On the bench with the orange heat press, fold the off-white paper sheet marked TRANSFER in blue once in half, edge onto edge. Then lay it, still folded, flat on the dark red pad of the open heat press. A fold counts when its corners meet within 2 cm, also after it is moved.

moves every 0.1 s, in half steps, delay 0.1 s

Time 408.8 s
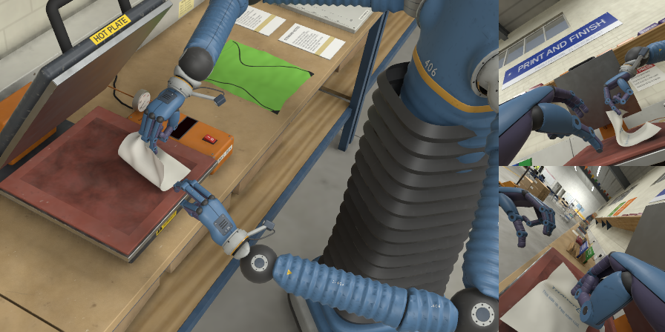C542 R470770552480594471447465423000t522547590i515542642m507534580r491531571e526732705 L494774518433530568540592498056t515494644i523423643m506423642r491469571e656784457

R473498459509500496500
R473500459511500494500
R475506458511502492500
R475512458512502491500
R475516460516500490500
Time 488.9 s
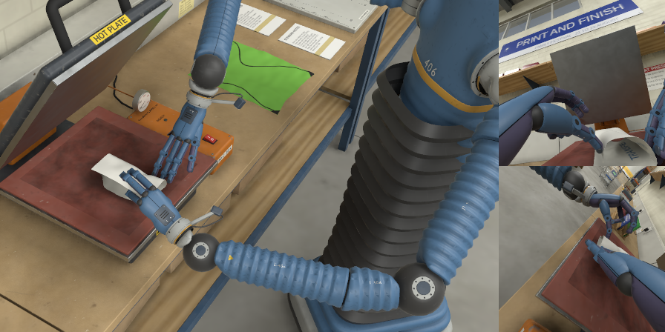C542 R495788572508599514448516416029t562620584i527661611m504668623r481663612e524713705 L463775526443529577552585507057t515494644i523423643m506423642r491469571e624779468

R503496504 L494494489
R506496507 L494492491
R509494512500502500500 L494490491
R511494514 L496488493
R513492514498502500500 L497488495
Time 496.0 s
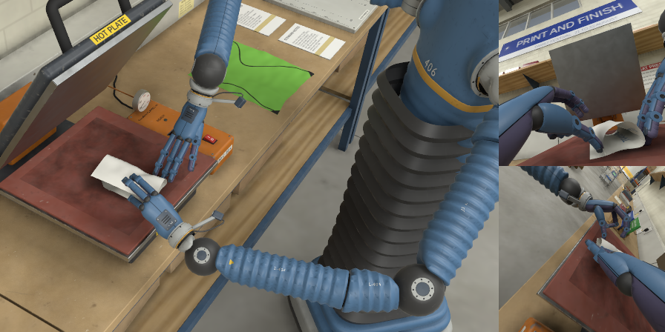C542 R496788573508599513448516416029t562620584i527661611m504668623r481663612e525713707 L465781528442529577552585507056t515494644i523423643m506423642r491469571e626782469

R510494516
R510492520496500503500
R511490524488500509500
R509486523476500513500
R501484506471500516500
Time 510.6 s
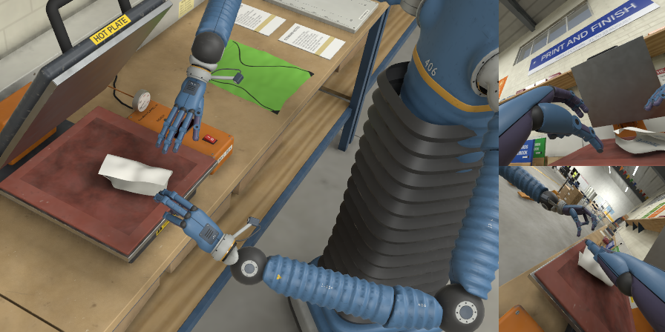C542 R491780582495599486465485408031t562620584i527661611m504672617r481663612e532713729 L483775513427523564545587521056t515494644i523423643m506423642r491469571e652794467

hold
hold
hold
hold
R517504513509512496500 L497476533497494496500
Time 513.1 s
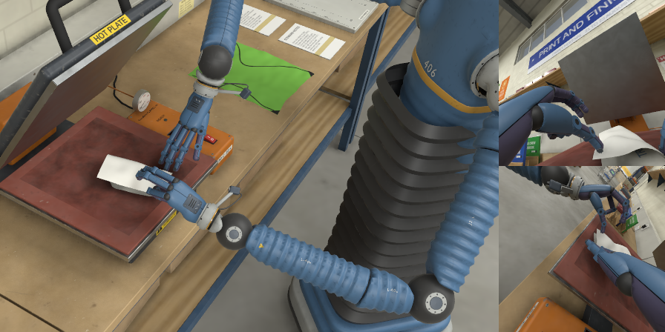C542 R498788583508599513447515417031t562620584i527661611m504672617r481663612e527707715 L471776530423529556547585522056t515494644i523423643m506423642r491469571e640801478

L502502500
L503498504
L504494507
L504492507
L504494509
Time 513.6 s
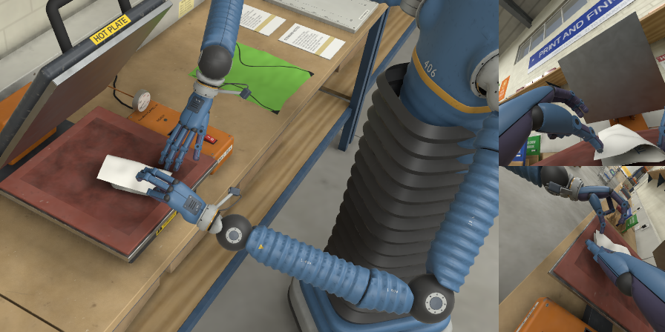C542 R498788583508599513447515417031t562620584i527661611m504672617r481663612e527707715 L472777531423529556547585522056t515494644i523423643m506423642r491469571e640801479

L502494510
L502494510
L504494509
L504496509
L504496509
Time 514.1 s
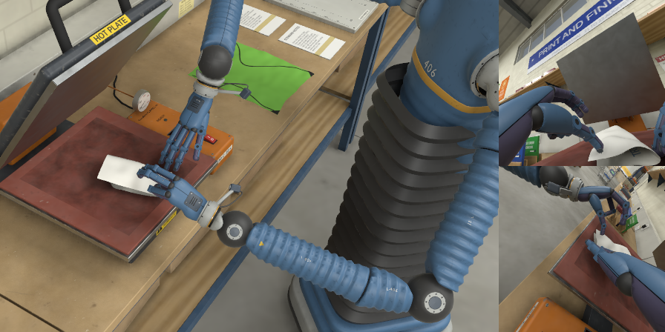C542 R498788583508599513447515417031t562620584i527661611m504672617r481663612e527707715 L472776533423529556547585522056t515494644i523423643m506423642r491469571e640802480

L504496509
L504498509
L504498509
L504496507
hold
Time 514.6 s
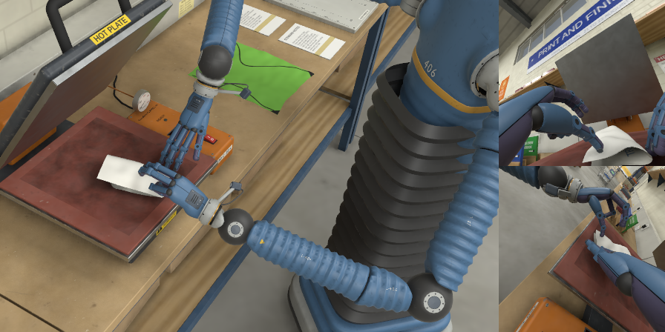C542 R498788583508599513447515417031t562620584i527661611m504672617r481663612e527707715 L472776535423529556547585522056t515494644i523423643m506423642r491469571e640803481

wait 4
L502496500
hold
hold
hold
L501496496
L500494490
L499494486
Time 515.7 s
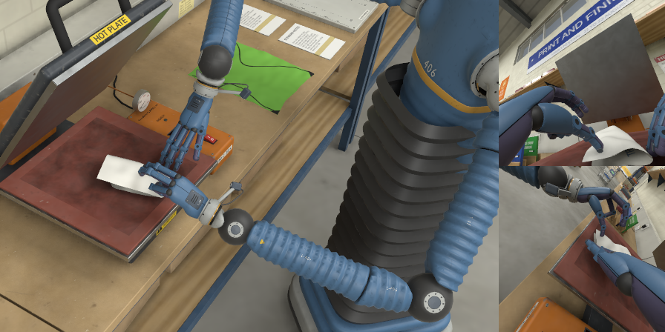C542 R498788583508599513447515417031t562620584i527661611m504672617r481663612e527707715 L472776534423529556547585522056t515494644i523423643m506423642r491469571e640803481

L501494487
L502496489
L500498492
L500498492
L501498494
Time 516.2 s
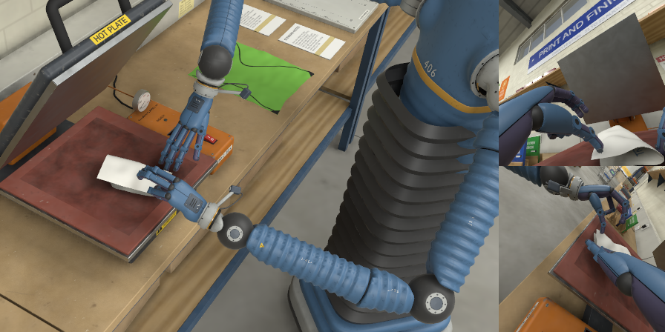C542 R498788583508599513447515417031t562620584i527661611m504672617r481663612e527707715 L472776531423529556547585522056t515494644i523423643m506423642r491469571e640801478

L501500494
L499500496
L502500498
L502500498
L502502498
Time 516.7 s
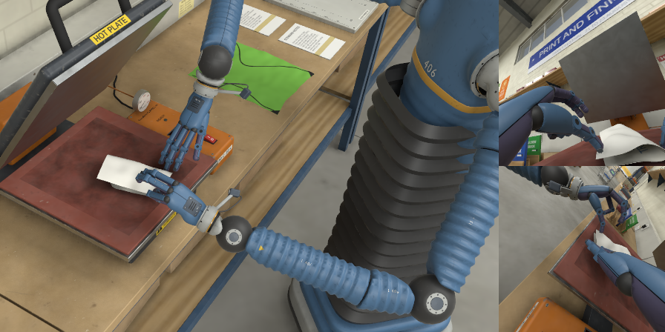C542 R498788583508599513447515417031t562620584i527661611m504672617r481663612e527707715 L472777529423529556547585522056t515494644i523423643m506423642r491469571e640801478

L502502498
hold
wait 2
L500496500
L500496498
L501496496
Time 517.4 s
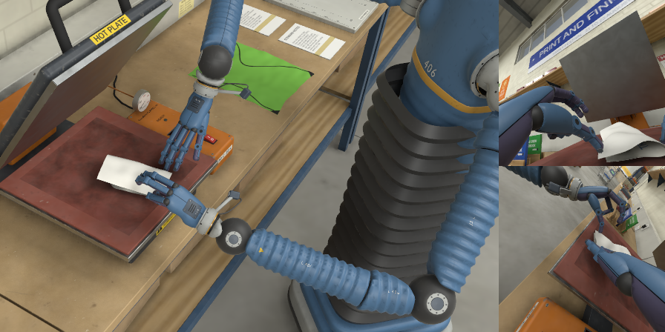C542 R498788583508599513447515417031t562620584i527661611m504672617r481663612e527707715 L471778529423529556547585522056t515494644i523423643m506423642r491469571e640801478

L501498494
L501498496
L501498496
hold
L502496498
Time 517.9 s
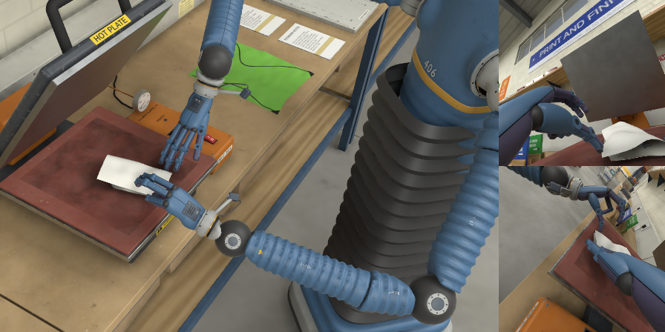C542 R498788583508599513447515417031t562620584i527661611m504672617r481663612e527707715 L471778527423529556547585522056t515494644i523423643m506423642r491469571e640800477

L502496498
L502496498
hold
hold
hold
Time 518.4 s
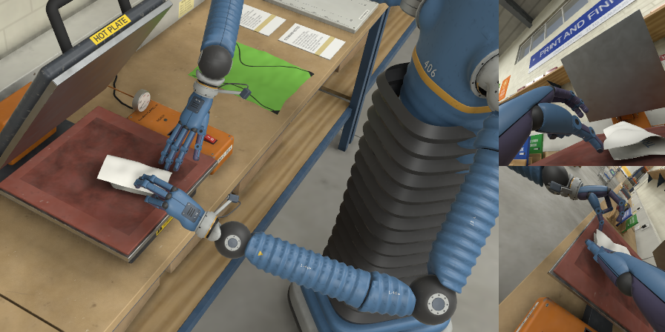C542 R498788583508599513447515417031t562620584i527661611m504672617r481663612e527707715 L471778526423529556547585522056t515494644i523423643m506423642r491469571e640800477

hold
hold
hold
hold
hold
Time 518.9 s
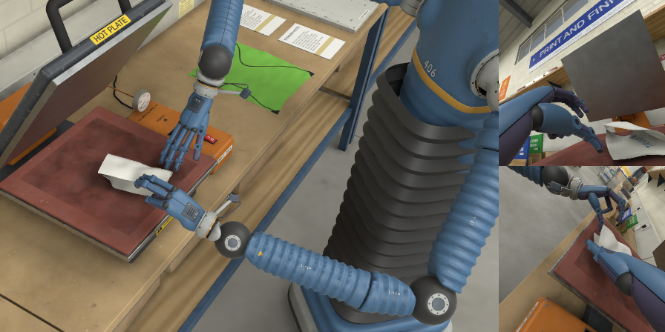C542 R498788583508599513447515417031t562620584i527661611m504672617r481663612e527707715 L471778526423529556547585522056t515494644i523423643m506423642r491469571e640800477

hold
hold
hold
hold
R501496506 L498488492
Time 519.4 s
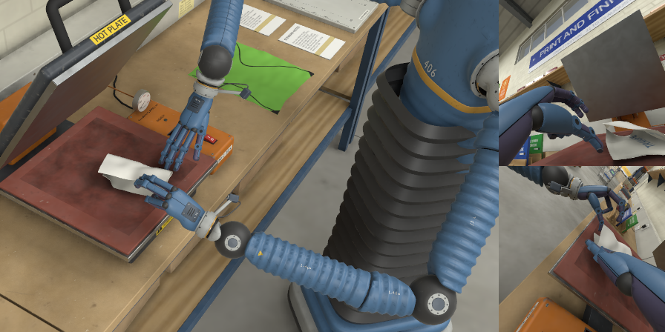C542 R498788583508599513447515417031t562620584i527661611m504672617r481663612e527707715 L471778526423529556547585522056t515494644i523423643m506423642r491469571e640800477

R499496513 L497478484
R492496512 L496460489
R488498509 L493448504
R488498502 L491450516
R491496498 L491460524
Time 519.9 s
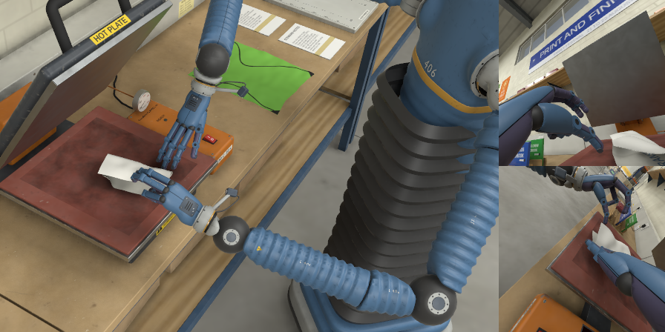C542 R496788585508599513447516417031t562620584i527661611m504672617r481663612e527707717 L469769525423529556547585522056t515494644i523423643m506423642r491469571e637795473

R496496493 L491474535
R498496492 L492484540
L495496536
L497504523
L499512513
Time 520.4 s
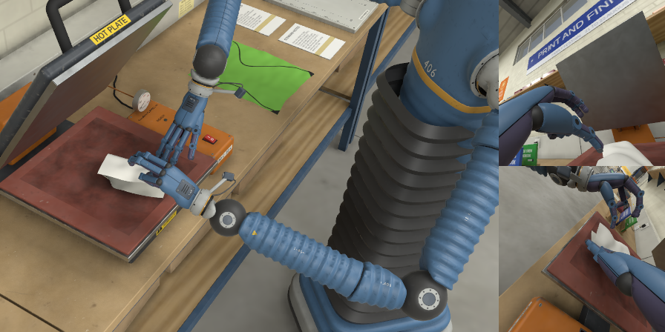C542 R495788583508599513447516417031t562620584i527661611m504672617r481663612e527707715 L467767533423529556547585522056t515494644i523423643m506423642r491469571e633797478

L501514506
R502498500 L502514502
L502514498
L501514496
L501512496
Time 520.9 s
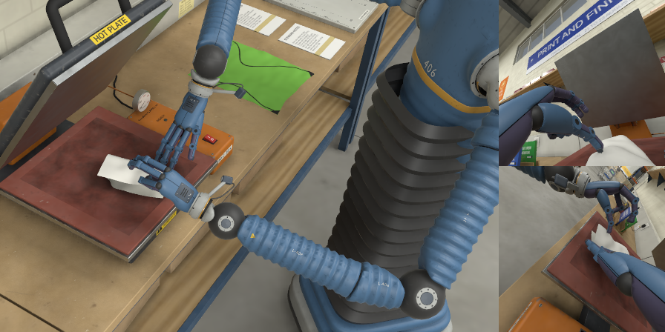C542 R495788583508599513447515417031t562620584i527661611m504672617r481663612e527707715 L466772533423529556547585522056t515494644i523423643m506423642r491469571e634799479

R502496502 L502510498
L502508498
L502508498
L502508498
L502508498
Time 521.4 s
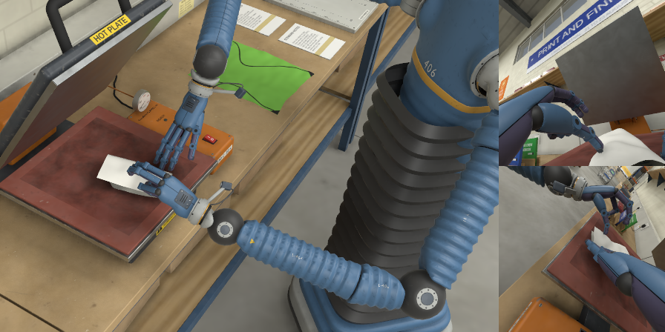C542 R495788583508599513447515417031t562620584i527661611m504672617r481663612e527707715 L466775532423529556547585522056t515494644i523423643m506423642r491469571e635800480

L502506498
hold
hold
L502498502
hold
hold
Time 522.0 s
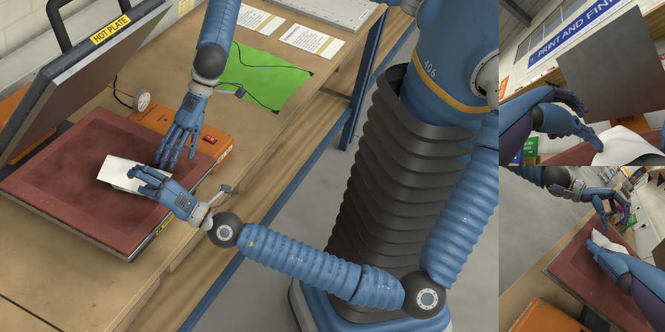C542 R495788583508599513447515417031t562620584i527661611m504672617r481663612e527707715 L466776532423529556547585522056t515494644i523423643m506423642r491469571e635800480

hold
L500498502
L500500502
L502500502
L502500502
L502500502
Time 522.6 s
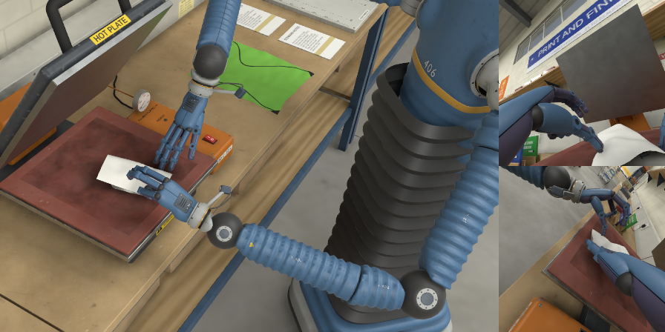C542 R495788583508599513447515417031t562620584i527661611m504672617r481663612e527707715 L466777532423529556547585522056t515494644i523423643m506423642r491469571e635800481

L502502502
L502502502
L503500504
L503500504
L503500504
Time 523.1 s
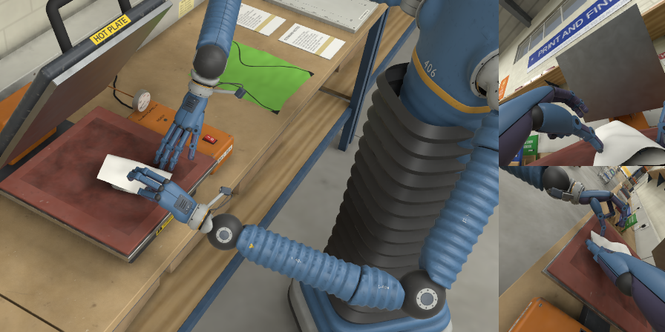C542 R495788583508599513447515417031t562620584i527661611m504672617r481663612e527707715 L466778532423529556547585522056t515494644i523423643m506423642r491469571e635801481

hold
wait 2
L503496504
L503496505
L503496505
L503496505
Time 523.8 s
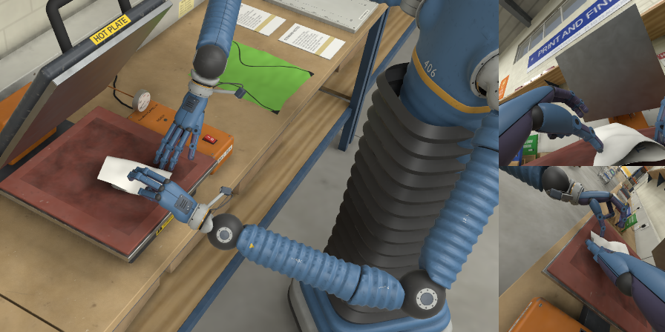C542 R495788583508599513447515417031t562620584i527661611m504672617r481663612e527707715 L466779533423529556547585522056t515494644i523423643m506423642r491469571e635801481

L502494508
L502494508
L504494507
L503494505
L503494505
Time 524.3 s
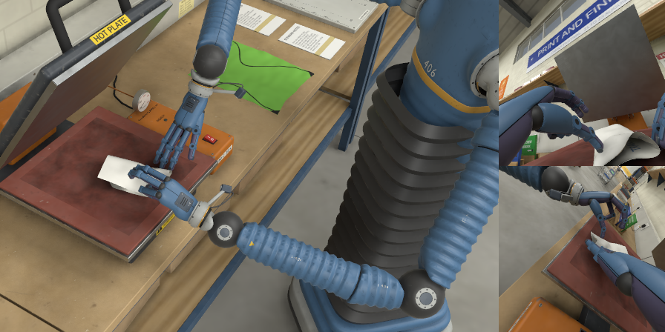C542 R495788583508599513447515417031t562620584i527661611m504672617r481663612e527707715 L467778534423529556547585522056t515494644i523423643m506423642r491469571e635802482

L503494505
L503496505
hold
hold
hold
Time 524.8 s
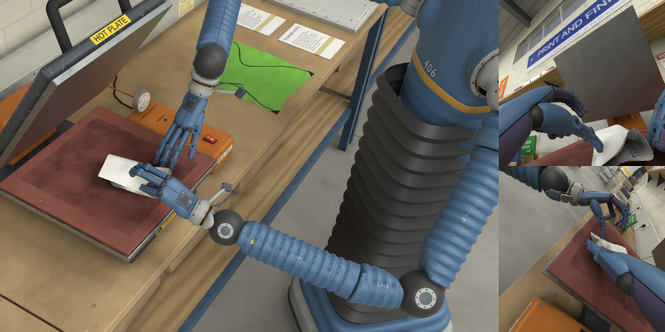C542 R495788583508599513447515417031t562620584i527661611m504672617r481663612e527707715 L467778535423529556547585522056t515494644i523423643m506423642r491469571e635802483

L502494502
L503494504
L503494505
L503496505
hold
hold
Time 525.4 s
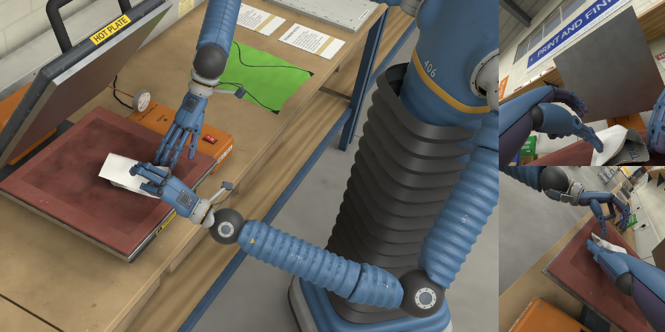C542 R495788583508599513447515417031t562620584i527661611m504672617r481663612e527707715 L467778536423529556547585522056t515494644i523423643m506423642r491469571e635803483

hold
L502492502
L502488502
L502486502
L500488502
L500488502
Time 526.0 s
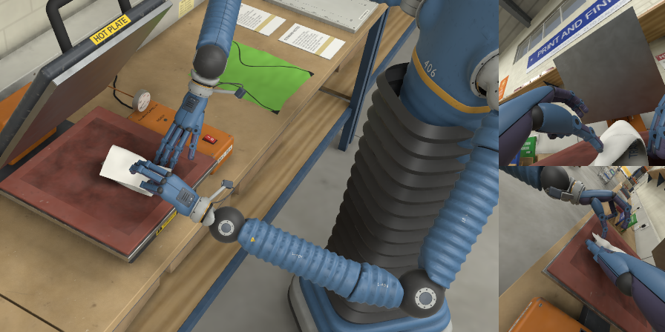C542 R495788583508599513447515417031t562620584i527661611m504672617r481663612e527707715 L467776536423529556547585522056t515494644i523423643m506423642r491469571e635802482

L502488502
L502488502
L502488502
hold
hold
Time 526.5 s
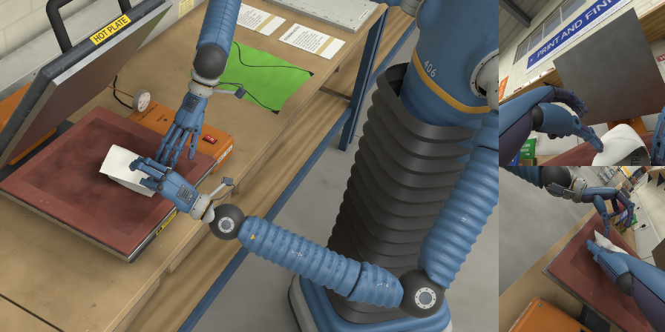C542 R495788583508599513447515417031t562620584i527661611m504672617r481663612e527707715 L467774536423529556547585522056t515494644i523423643m506423642r491469571e635801482

L502496502
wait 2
L502496498
L501496494
L501494494
L501494494
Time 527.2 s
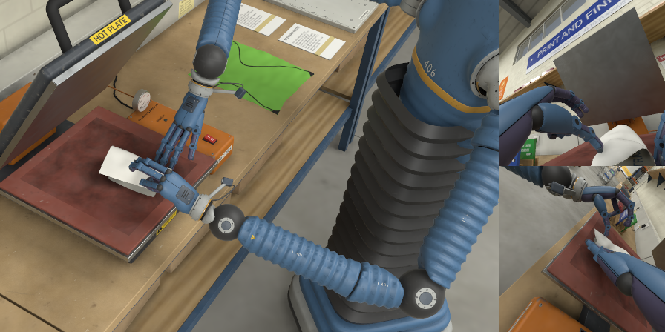C542 R495788583508599513447515417031t562620584i527661611m504672617r481663612e527707715 L467774535423529556547585522056t515494644i523423643m506423642r491469571e635801481

L501494494
L501494494
L501492494
L501492494
L501492494
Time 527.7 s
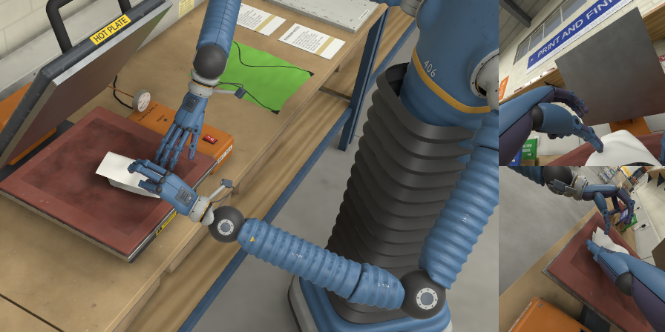C542 R495788583508599513447515417031t562620584i527661611m504672617r481663612e527707715 L466773533423529556547585522056t515494644i523423643m506423642r491469571e634799480

L501490494
R503496505 L501490494
R504494511 L500488492
R505494515 L500486490
R503494516 L500484490
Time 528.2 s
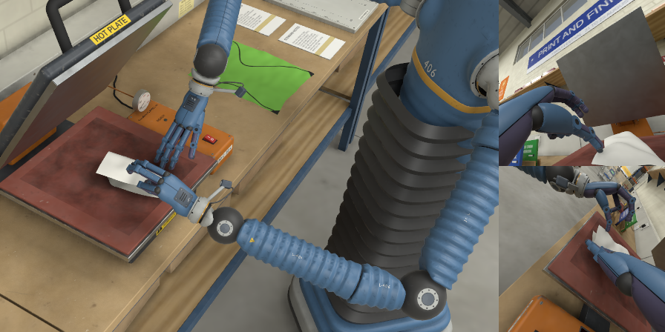C542 R496788585508599513447515417031t562620584i527661611m504672617r481663612e527707717 L466771531423529556547585522056t515494644i523423643m506423642r491469571e634797478

R503494514 L502486489
R503494514 L504486489
R505494513 L519488482
R505494513 L534490475
L547494470
